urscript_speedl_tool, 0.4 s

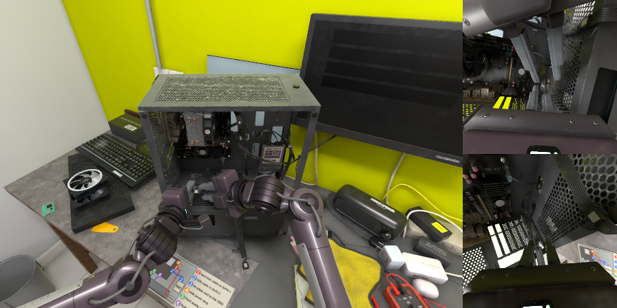R -72 471 434, -72 49 49, 32 87 -38, 22. L -114 474 456, 19 20 96, 9 97 -21, 5. Base. Head 0 38. Camera 680, 0 62 79, 100 0 0

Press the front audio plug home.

speedl(in_tool([-0.001, -0.001, 0.000, 0.00, 0.00, 0.01]), a=5) # right
rq_move(255) # right
speedl(in_tool([0.000, -0.001, 0.001, 0.00, 0.03, 0.02]), a=5) # left
rq_move(194) # left
set_base([0.000, 0.000, 0.000])
set_head([0.00, 0.00])
